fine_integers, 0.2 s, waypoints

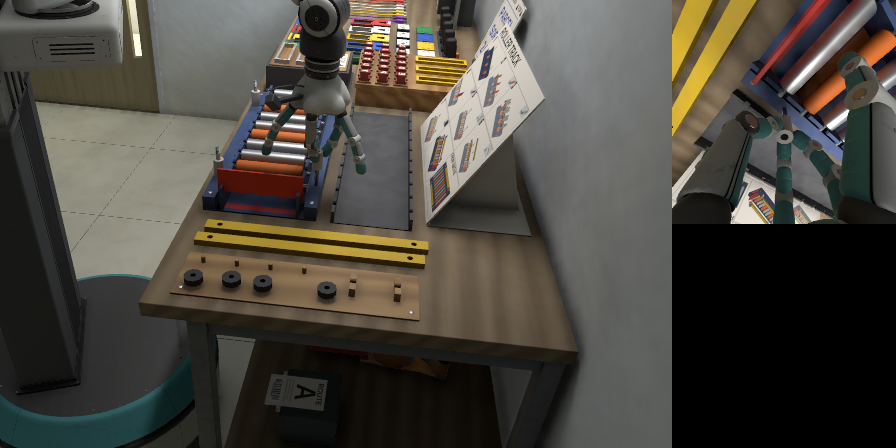R 492 -282 902, 0 0 -100, 54 84 0, 15, tips 0 -15 146, 89 -29 145, 9 13 146, -9 12 146, -89 -29 145. Base. Camera 221 -1242 1425, 26 78 -56, 96 -27 6
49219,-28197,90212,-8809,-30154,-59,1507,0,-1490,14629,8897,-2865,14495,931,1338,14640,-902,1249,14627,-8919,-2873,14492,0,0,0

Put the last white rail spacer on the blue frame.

49216,-28150,88569,-8807,-30147,-56,0,0,-671,14212,8910,-2858,14487,460,609,14226,-496,749,14323,-8931,-2867,14484,12,18,0
